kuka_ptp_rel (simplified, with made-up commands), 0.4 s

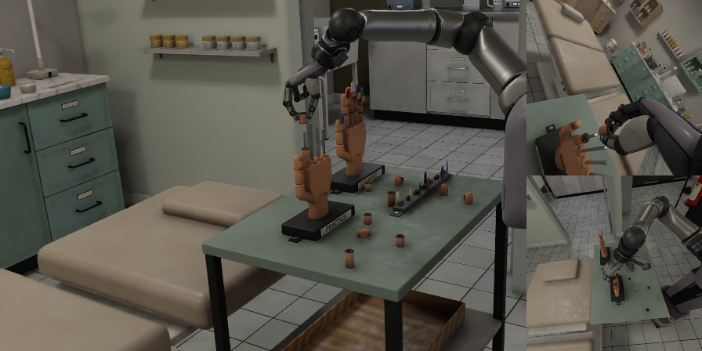R joints 136 53 64 101 -85 -68 41, 531 -166 1124, -1 0 -100, 99 11 -1, 11, tips 13 28 103, 20 52 105, 5 52 105, -8 36 47. Torso joints 755. Base. Camera 93 1188 1468, 35 -88 -31, -94 -34 -8

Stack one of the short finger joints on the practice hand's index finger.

PTP_REL {A1 -0.03, A2 0.01, A3 -0.17, A4 0.09, A5 -0.11, A6 0.19, A7 0.10}
GRIP(0.0)
SET_thumb({thumb_x -1.5, thumb_y -0.3, thumb_z 0.1})
SET_middle({middle_x 0.0, middle_y -1.1, middle_z -1.0})
SET_ring({ring_x 0.0, ring_y 1.0, ring_z -0.9})
